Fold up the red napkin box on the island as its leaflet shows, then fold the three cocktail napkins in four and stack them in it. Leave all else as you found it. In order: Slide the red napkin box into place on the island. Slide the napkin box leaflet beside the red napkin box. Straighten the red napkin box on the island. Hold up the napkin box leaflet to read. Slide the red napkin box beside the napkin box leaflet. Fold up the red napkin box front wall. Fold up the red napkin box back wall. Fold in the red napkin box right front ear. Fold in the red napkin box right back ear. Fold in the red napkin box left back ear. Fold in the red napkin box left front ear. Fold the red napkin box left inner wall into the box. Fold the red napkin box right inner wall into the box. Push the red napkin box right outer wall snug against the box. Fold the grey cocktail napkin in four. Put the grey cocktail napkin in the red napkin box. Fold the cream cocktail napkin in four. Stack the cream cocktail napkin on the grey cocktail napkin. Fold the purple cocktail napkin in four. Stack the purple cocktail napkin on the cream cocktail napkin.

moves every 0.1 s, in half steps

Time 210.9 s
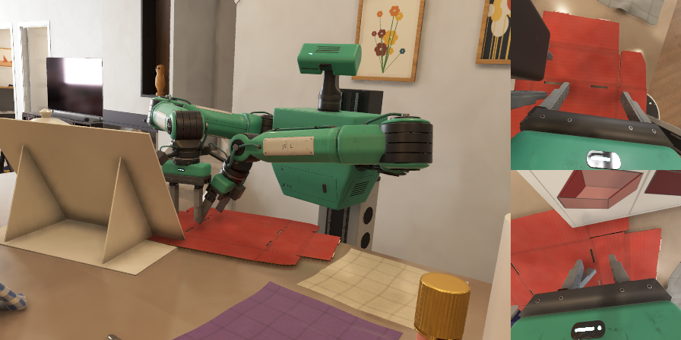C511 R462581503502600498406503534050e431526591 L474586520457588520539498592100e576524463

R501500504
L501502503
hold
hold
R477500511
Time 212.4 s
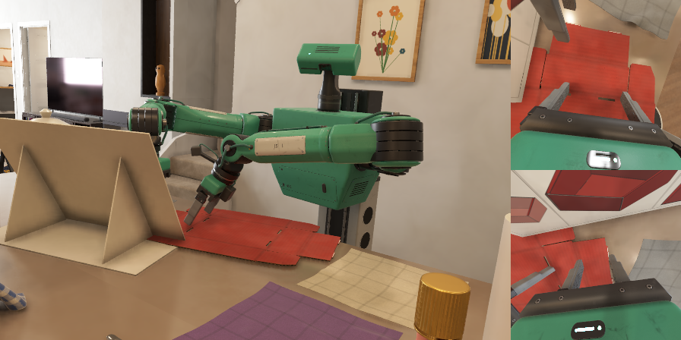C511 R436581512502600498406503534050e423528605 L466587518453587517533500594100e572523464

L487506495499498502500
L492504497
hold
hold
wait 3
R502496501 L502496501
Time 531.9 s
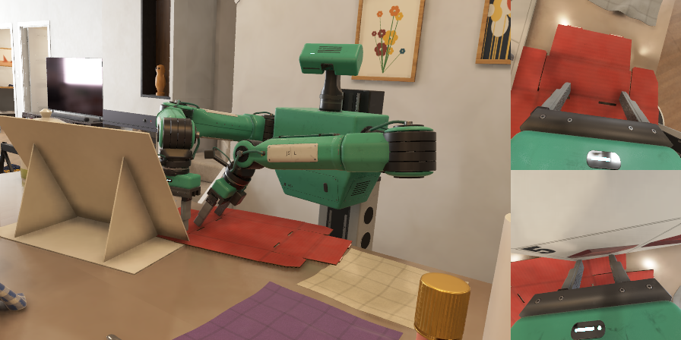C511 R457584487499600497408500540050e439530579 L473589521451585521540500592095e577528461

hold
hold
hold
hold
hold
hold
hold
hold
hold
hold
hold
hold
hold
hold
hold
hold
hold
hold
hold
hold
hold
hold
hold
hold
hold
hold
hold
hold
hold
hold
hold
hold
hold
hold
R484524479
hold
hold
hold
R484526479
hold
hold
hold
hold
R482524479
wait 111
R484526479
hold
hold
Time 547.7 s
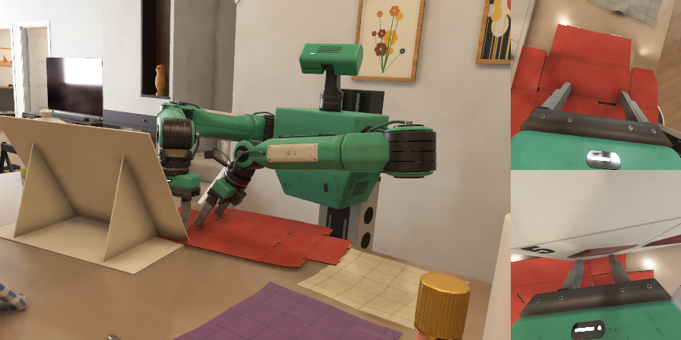C511 R457584487499600497408500540050e439530579 L473589521451585521540500592095e577528461

hold
hold
hold
hold
hold
hold
hold
hold
hold
hold
hold
hold
hold
hold
hold
hold
hold
hold
hold
hold
hold
hold
hold
hold
hold
hold
hold
hold
hold
hold
hold
hold
hold
hold
hold
hold
hold
hold
hold
hold
hold
hold
hold
hold
hold
hold
hold
hold
hold
hold
hold
hold
hold
hold
hold
hold
hold
hold
hold
hold
hold
hold
R484524479
hold
hold
R482524479
hold
hold
hold
hold
hold
hold
hold
hold
hold
hold
hold
R484526479
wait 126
R484524479
hold
hold
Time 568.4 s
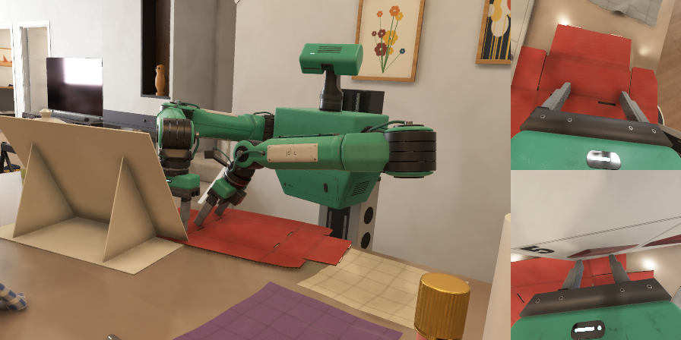C511 R457584487499600496408500539050e439530579 L473589521451585521540500592095e577528461

hold
hold
hold
hold
hold
hold
hold
hold
hold
hold
hold
hold
hold
hold
R484526479
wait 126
R484524479
hold
hold
hold
hold
hold
hold
hold
hold
hold
hold
hold
hold
hold
hold
hold
hold
hold
hold
hold
hold
hold
hold
hold
hold
hold
hold
hold
hold
hold
hold
hold
hold
hold
hold
hold
hold
hold
hold
hold
hold
hold
hold
hold
hold
hold
hold
hold
hold
hold
hold
hold
hold
hold
hold
hold
hold
hold
hold
hold
hold
hold
hold
hold
hold
hold
hold
hold
hold
hold
hold
hold
hold
hold
hold
hold
hold
hold
R484524479
hold
hold
hold
hold
hold
hold
hold
hold
hold
hold
hold
hold
hold
hold
hold
hold
hold
hold
hold
hold
hold
hold
hold
hold
hold
hold
hold
hold
hold
hold
hold
hold
hold
hold
hold
hold
hold
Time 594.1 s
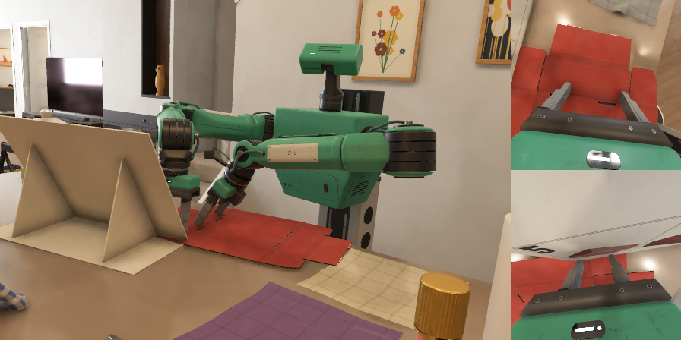C511 R457584487499600496408501539050e439530579 L473589521451585521540500592095e577528461

hold
hold
hold
hold
hold
hold
hold
hold
hold
hold
hold
hold
hold
hold
hold
hold
hold
hold
hold
hold
hold
hold
hold
hold
hold
hold
hold
hold
hold
hold
hold
hold
hold
hold
hold
hold
hold
hold
hold
hold
hold
hold
hold
hold
hold
hold
hold
hold
hold
hold
hold
hold
hold
hold
hold
hold
hold
hold
hold
hold
hold
hold
R482526479
hold
hold
R484526479
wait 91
R482524479
hold
hold
R484526479
hold
hold
hold
hold
hold
hold
hold
hold
hold
hold
hold
hold
hold
hold
hold
hold
hold
hold
hold
hold
hold
hold
hold
hold
hold
hold
hold
hold
hold
hold
hold
hold
hold
hold
hold
hold
hold
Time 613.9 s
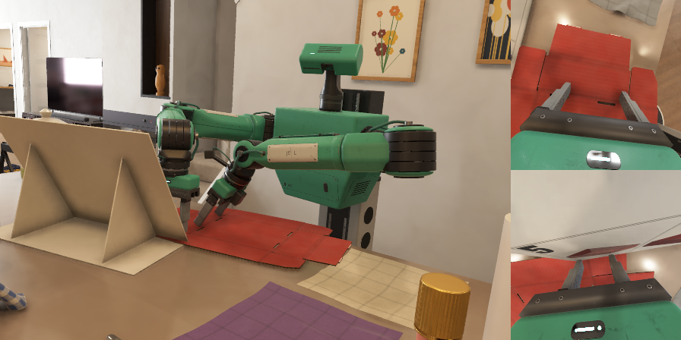C511 R457585486499600496408501539050e440530579 L473589521451585521540500592095e577528461

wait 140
R482524479
hold
hold
R484526479
hold
hold
hold
hold
hold
hold
hold
hold
hold
hold
hold
hold
hold
hold
hold
hold
hold
hold
hold
hold
hold
hold
hold
hold
hold
hold
hold
hold
hold
hold
hold
hold
hold
hold
hold
hold
hold
hold
hold
hold
hold
hold
hold
hold
hold
hold
hold
hold
hold
hold
hold
hold
hold
hold
hold
hold
hold
hold
hold
hold
hold
hold
hold
hold
hold
hold
hold
hold
hold
hold
hold
hold
hold
hold
hold
hold
hold
hold
hold
hold
hold
hold
hold
R482524479
R483524477
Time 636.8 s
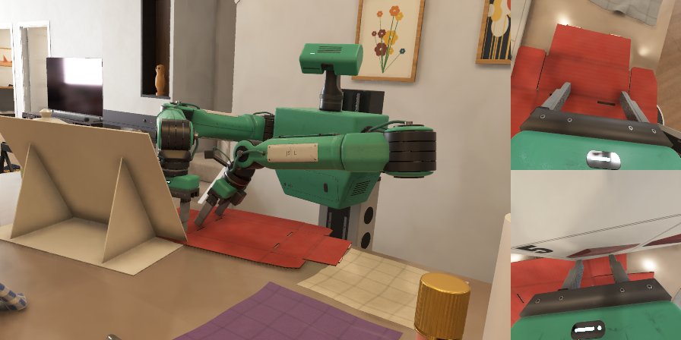C511 R457585486499600496408501539050e440530579 L473589521451585521540500592095e577528461

R483522477
hold
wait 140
R482526479
hold
hold
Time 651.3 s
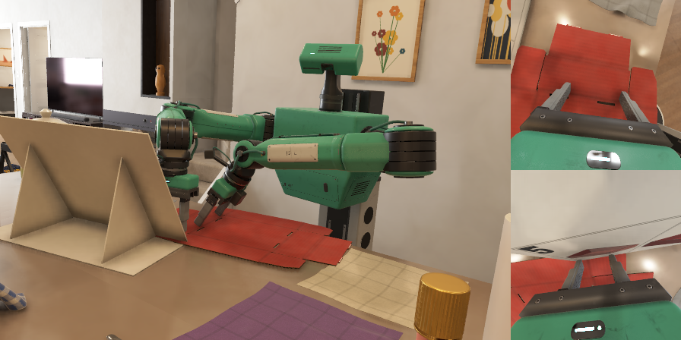C511 R457584486499600496408501539050e440530578 L473589521451585521540500592095e577528461

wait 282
R484526479
hold
hold
hold
hold
hold
hold
hold
hold
hold
hold
hold
hold
hold
hold
hold
hold
hold
hold
hold
hold
hold
hold
hold
hold
hold
hold
hold
hold
hold
hold
hold
hold
hold
hold
hold
hold
hold
hold
hold
hold
hold
hold
hold
hold
hold
hold
hold
hold
hold
hold
hold
hold
hold
R484524479
hold
R482524479
hold
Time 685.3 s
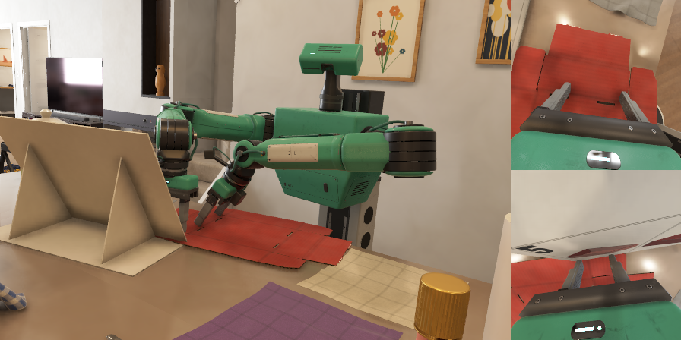C511 R456584486499600496408501539050e440530578 L473589521451585521540500592095e577528461

hold
hold
hold
hold
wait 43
R484526479
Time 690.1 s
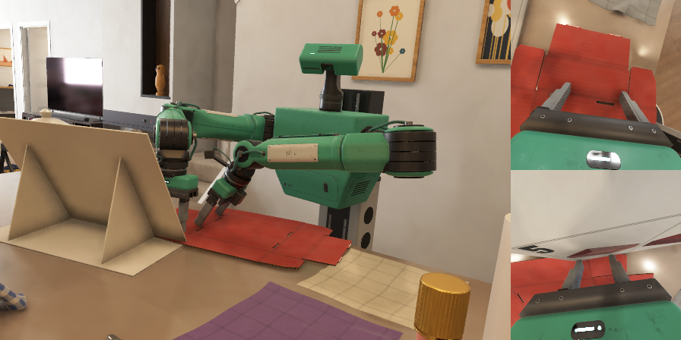C511 R456584486500600496408501538050e440530578 L473589521451585521540500592095e577528461

hold
hold
hold
R485526478
hold
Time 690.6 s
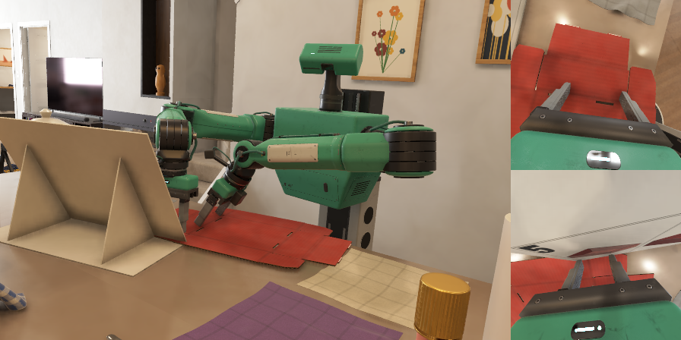C511 R457585485500600496408501538050e440531578 L473589522452585521540500591096e577528461

hold
R482526479
hold
hold
hold
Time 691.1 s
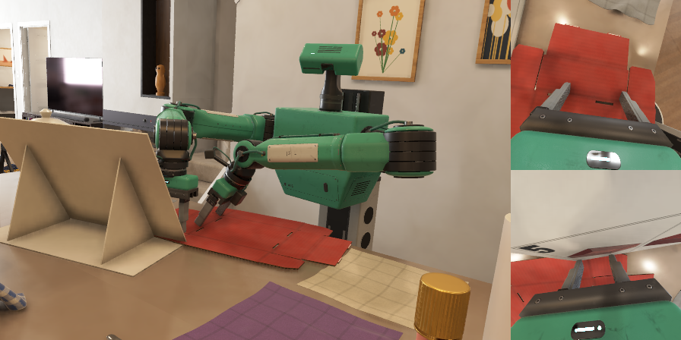C511 R456585485500600496407501538050e440531578 L473589522452585522541500591096e577528461

hold
hold
hold
R483526477
L505554515
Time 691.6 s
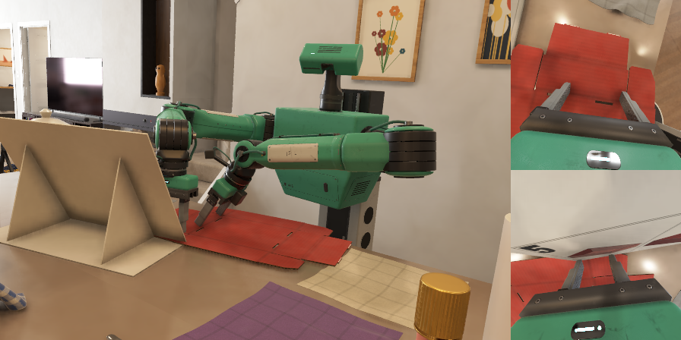C511 R456584485500600496407501538050e440531578 L473589522452585522541500591097e577528461

hold
hold
hold
hold
hold
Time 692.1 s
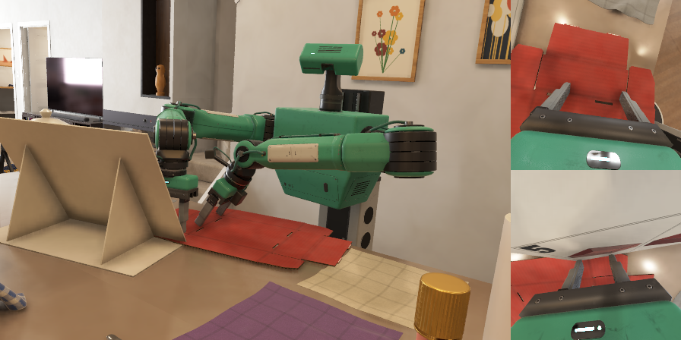C511 R456585485500600496407502538050e440531578 L474589522452585522541500591097e577528461

hold
hold
hold
hold
hold
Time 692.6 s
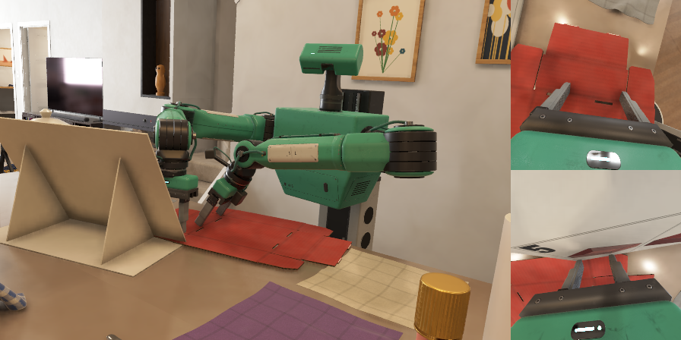C511 R456585485500600496407502538050e440531578 L474589522452585522541500591097e577528461

hold
hold
R482528479
hold
hold
hold
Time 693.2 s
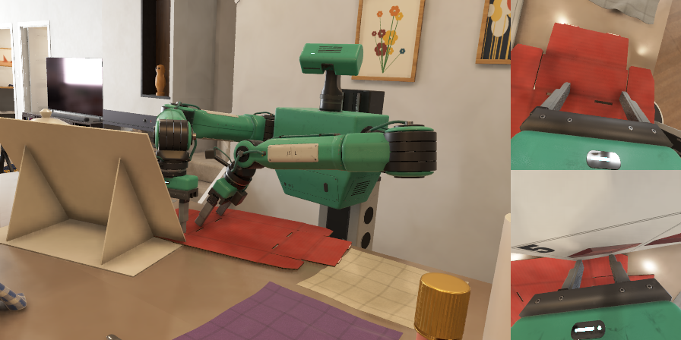C511 R456585485500600496407502537050e440531578 L474589522452585522541500591097e577528461

hold
R481526476
hold
hold
hold
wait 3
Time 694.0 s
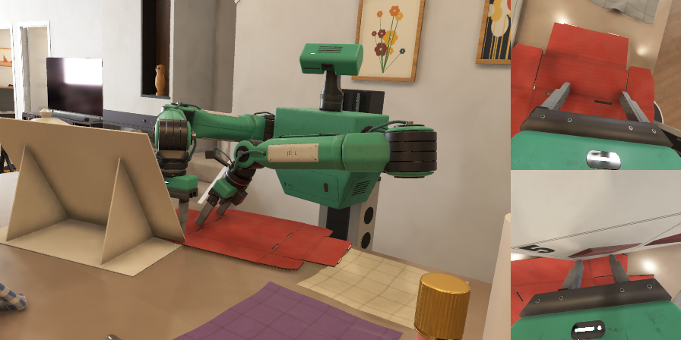C511 R456585485500600496407502537050e440531578 L474589522452585522541500591097e577528461

hold
hold
hold
hold
hold
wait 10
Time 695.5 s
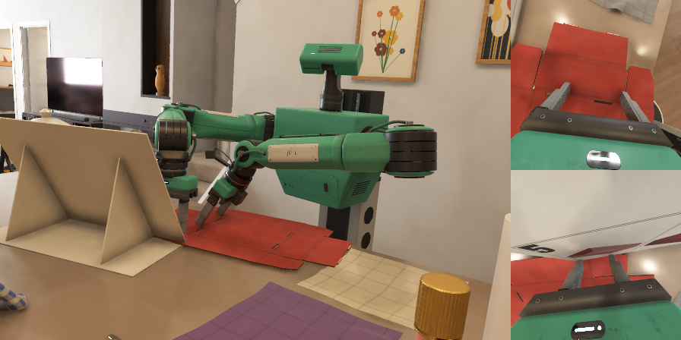C511 R456585485500600496407502537050e440531578 L474589522452585522541500591097e577528461

hold
hold
R481528476
hold
hold
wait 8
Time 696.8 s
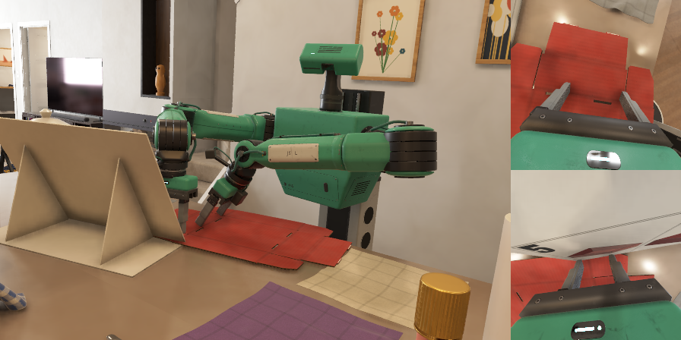C511 R456585485500600496407502537050e440531577 L474589522452585522541500591097e577528461

hold
hold
hold
hold
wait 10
R482526479
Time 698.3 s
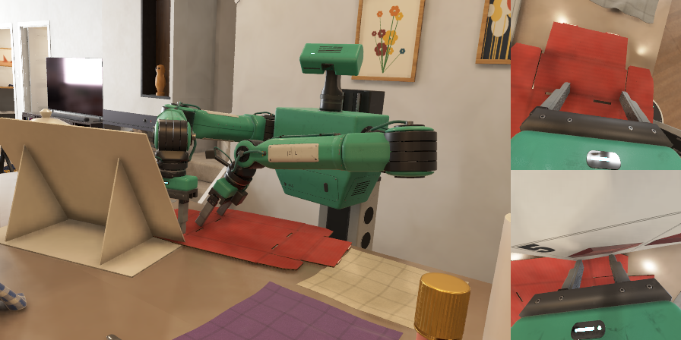C511 R456585485500600496407502538050e440531577 L474589522452585522541500591097e577528461

hold
R481528476
hold
hold
hold
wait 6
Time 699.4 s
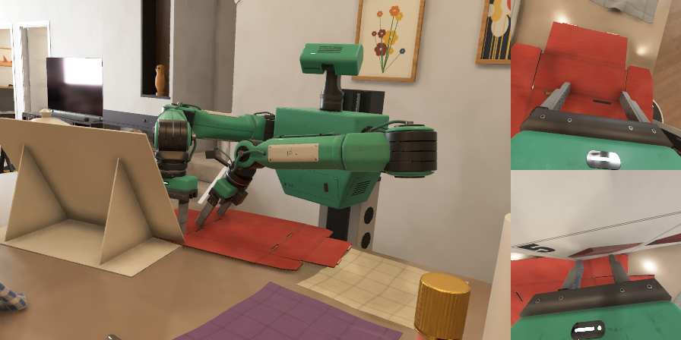C511 R456585485500600496407502538050e441531577 L474589522452585522541500591097e577528461

hold
hold
hold
hold
hold
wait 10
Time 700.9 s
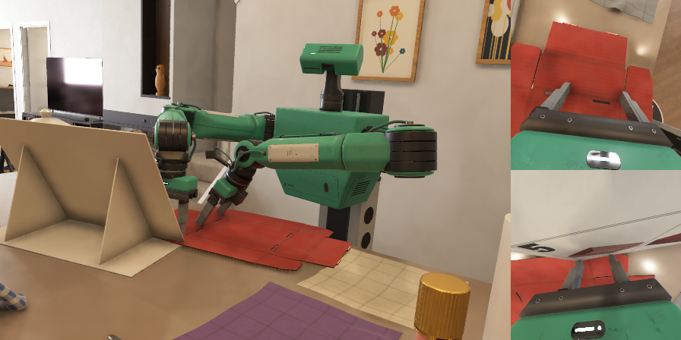C511 R456585485500600496407501538050e441531577 L474589522452585522541500591097e577528461

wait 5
R481526476
hold
hold
hold
R480528478
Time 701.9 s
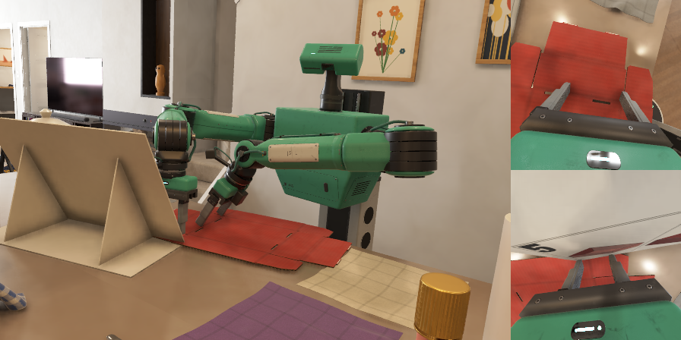C511 R456585484500600496407501538050e441531577 L474589522452585522541500591097e577528461

hold
hold
hold
hold
hold
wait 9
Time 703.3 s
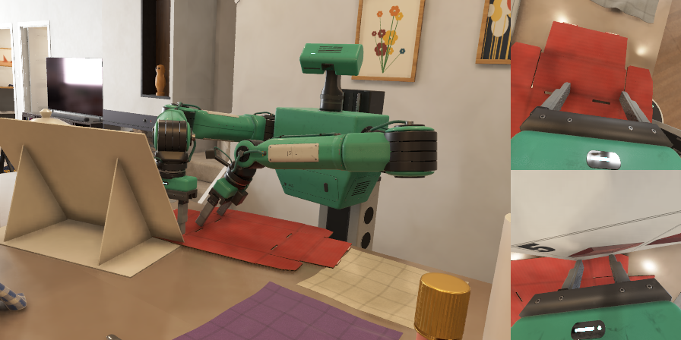C511 R456585484500600496407501538050e441531577 L474589522452585522541500591096e577528461

hold
hold
hold
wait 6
R483528477
hold
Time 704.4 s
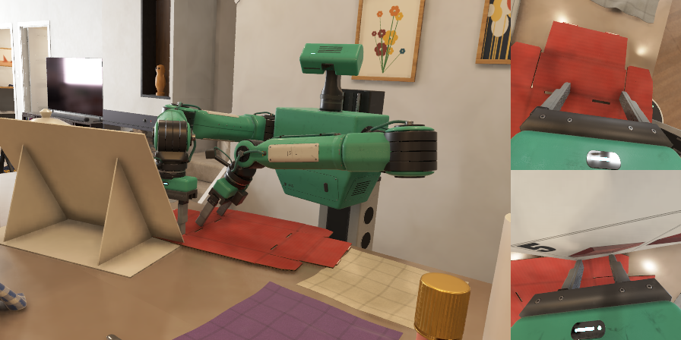C511 R456585484500600496407501538050e441531577 L474589522452585522541500591096e577528461

hold
R480526478
hold
hold
hold
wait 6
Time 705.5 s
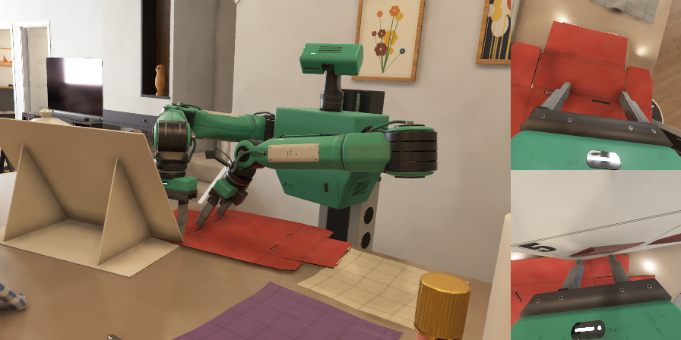C511 R456585484500600496407501538050e441531577 L474589522452585522541500591096e577528461

R480528478
hold
hold
hold
hold
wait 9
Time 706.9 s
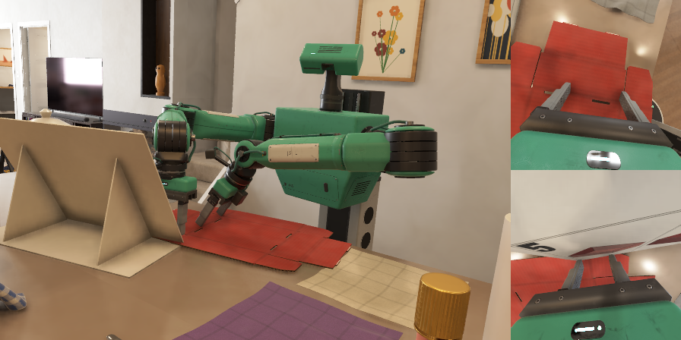C511 R456585484500600496407501538050e441531577 L474589522452585522541500591096e577528461

hold
hold
hold
hold
hold
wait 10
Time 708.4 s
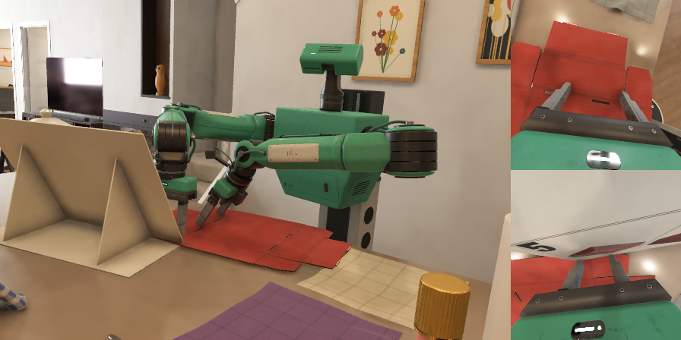C511 R456585484500600496407501538050e441531577 L474589522452585522541500591095e577528461

hold
hold
hold
hold
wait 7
R481526476
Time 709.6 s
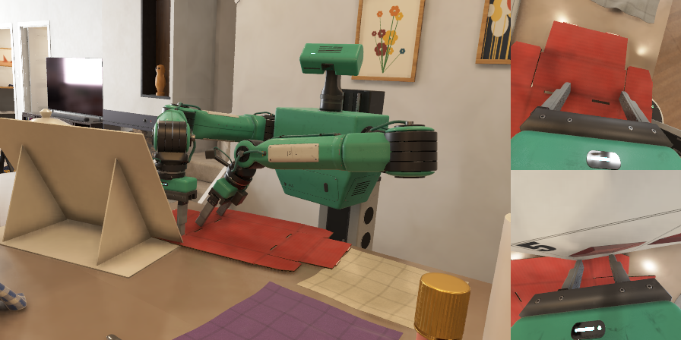C511 R456586484500600496407501538050e441531577 L474589522452585522541500591095e577528461

hold
hold
hold
hold
hold
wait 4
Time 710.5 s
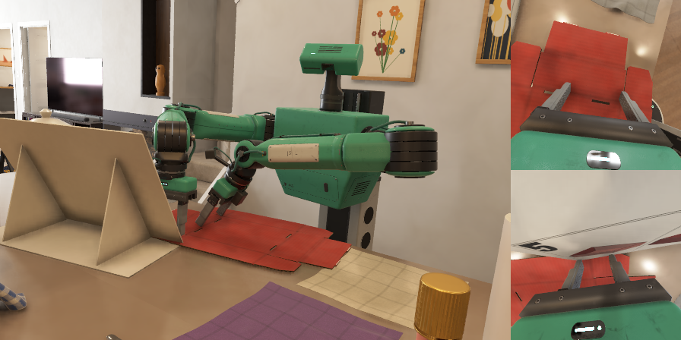C511 R456585484500600496407501538050e441531577 L474589522452585522541500591095e577528461

hold
hold
hold
hold
hold
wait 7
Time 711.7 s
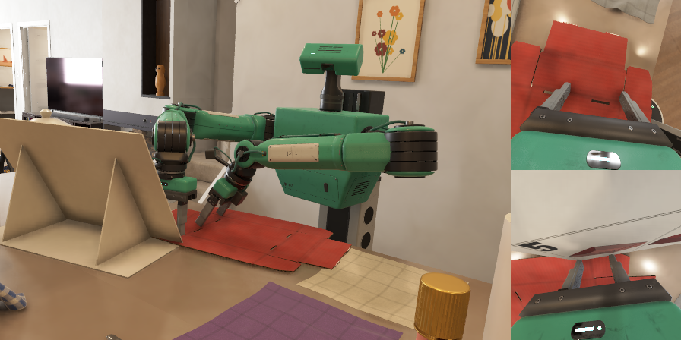C511 R456585484500600496407501538050e441531577 L474589522452585522541500591096e577528461

hold
hold
hold
hold
hold
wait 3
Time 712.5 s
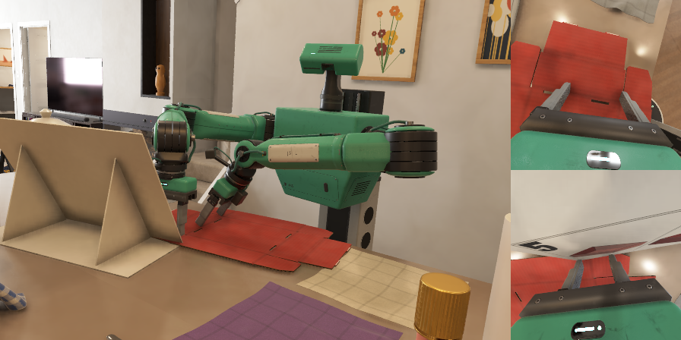C511 R456585484500600496408501538050e441531577 L474589522452585522541500591096e577528461

hold
hold
hold
hold
hold
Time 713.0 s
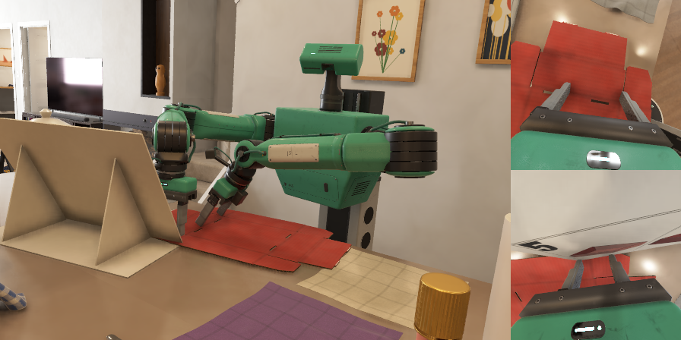C511 R456586484500600496408501538050e441531577 L474589522452585522541500591097e577528461

hold
hold
R480528478
hold
hold
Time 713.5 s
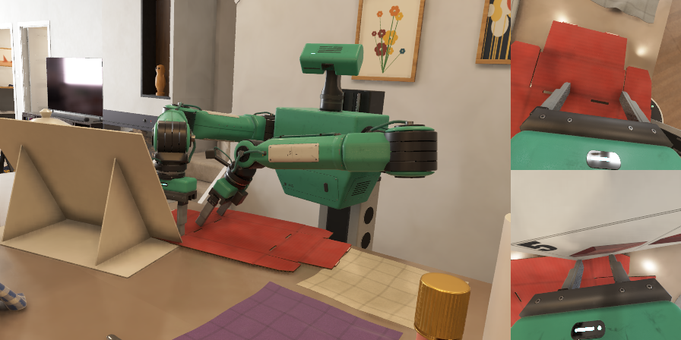C511 R456586484500600496408501538050e441532577 L474589522452585522541500591097e577528461

hold
hold
hold
hold
hold
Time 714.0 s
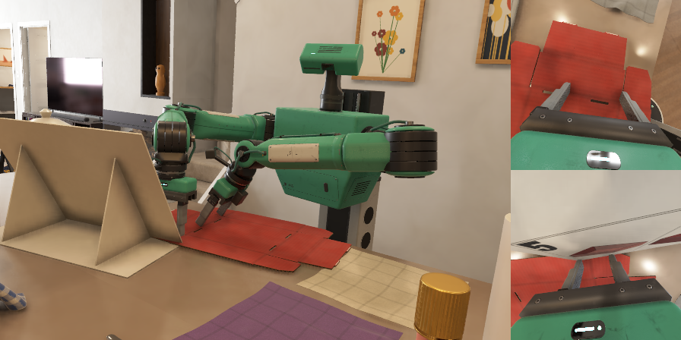C511 R456586484500600496408501538050e441532577 L474589522452585522541500591097e577528461

hold
hold
hold
L499554515
hold
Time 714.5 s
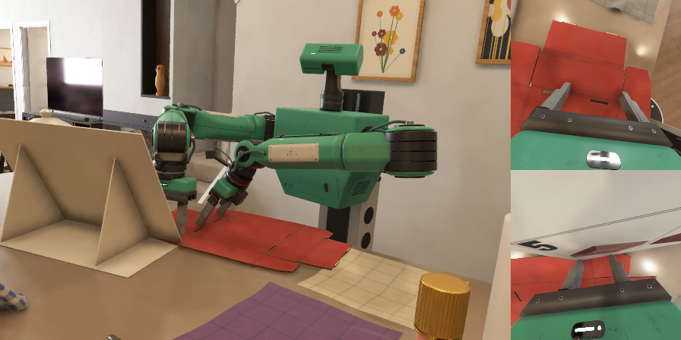C511 R456586484500600496407501537050e441532577 L474589522452585522541500591096e577528461

R480526478
hold
R481526476
hold
R480528478
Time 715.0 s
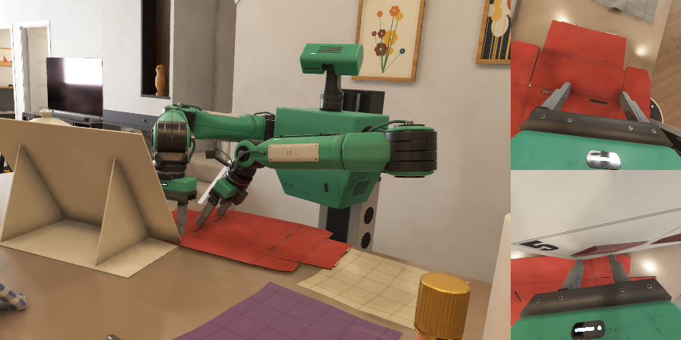C511 R456586483500600496407501537050e441532576 L474589522452585522541500591096e577528461

hold
hold
hold
hold
hold
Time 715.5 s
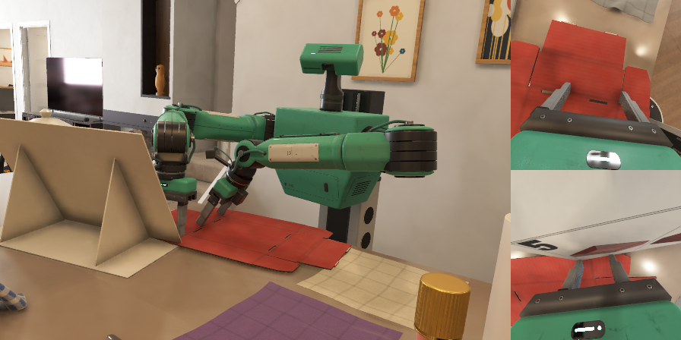C511 R456586484500600496407502537050e441532576 L474589522452585522541500591096e577528461

R478526477
hold
hold
R481528476
hold
hold
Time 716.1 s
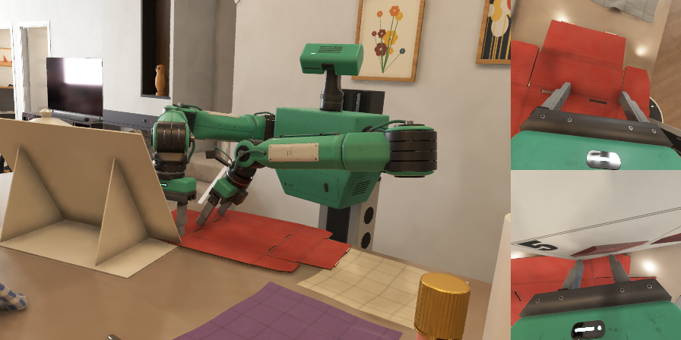C511 R456586483500600496407502537050e442532576 L474589522452585522541500591096e577528461

hold
hold
hold
hold
hold
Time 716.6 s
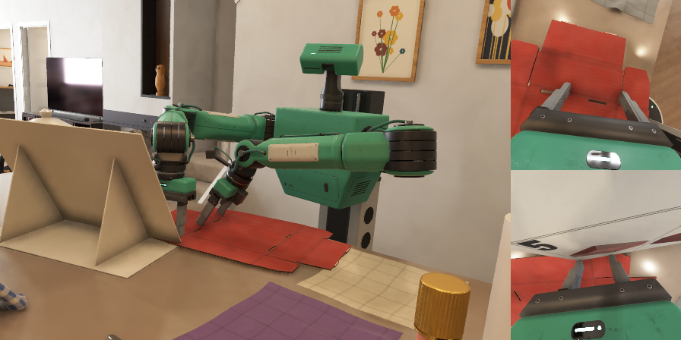C511 R456586483500600496407502537050e442532576 L474589523452585521540500592096e577528461

hold
hold
hold
hold
hold
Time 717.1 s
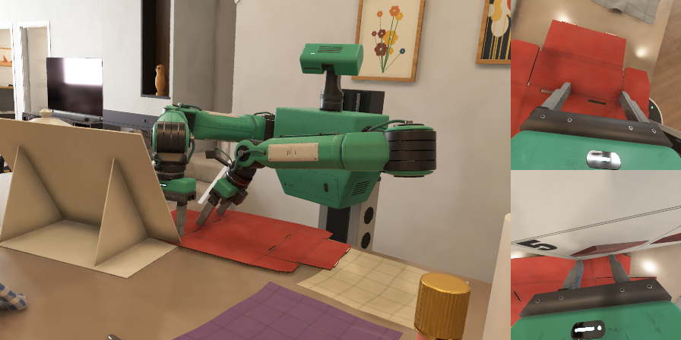C511 R456586483500600496407502537050e442532576 L474589523452585521540500592096e577528462

hold
hold
hold
hold
hold
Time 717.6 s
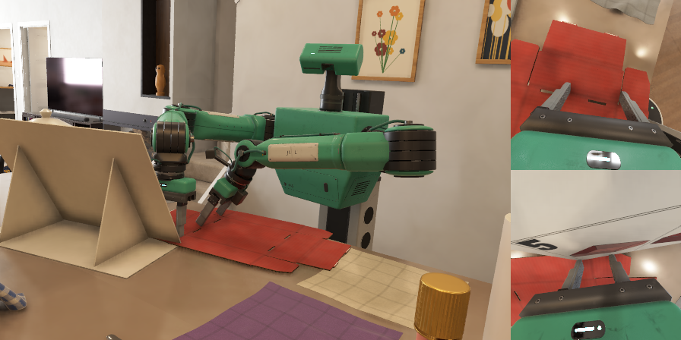C511 R456586483500600496407502537050e442532576 L474589522452585521540500592095e577528462

hold
hold
hold
hold
hold
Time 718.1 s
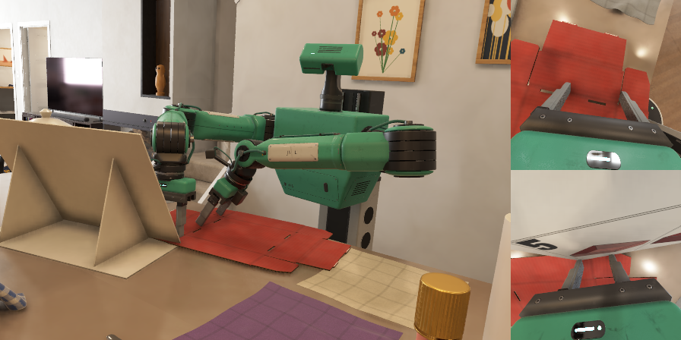C511 R455586483500600496407502537050e442532576 L474589522452585521539500592095e577528462

hold
hold
hold
hold
hold
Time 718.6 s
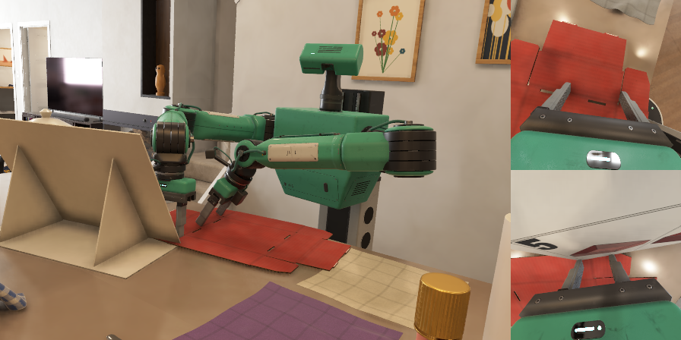C511 R455586483500600496407501538050e442532576 L474589522452585521539500592095e577528462

hold
hold
hold
hold
hold
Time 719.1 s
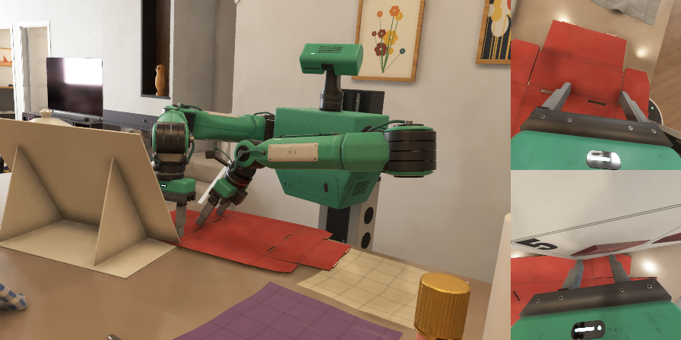C511 R455586483500600496407501538050e442532576 L474589522452585521539500592095e577528462

hold
hold
hold
hold
hold
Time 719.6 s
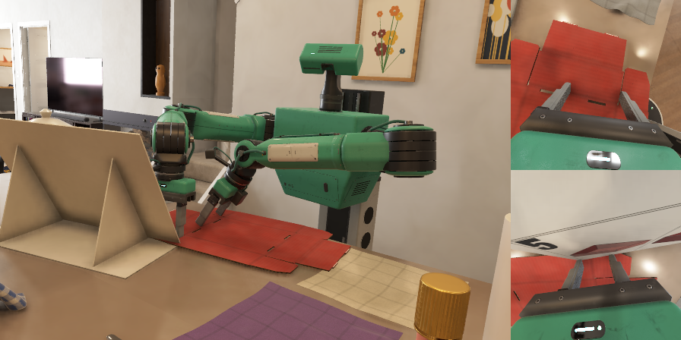C511 R455586483500600496407501538050e442532576 L474589522452585521540500592095e577528461

hold
hold
hold
hold
hold
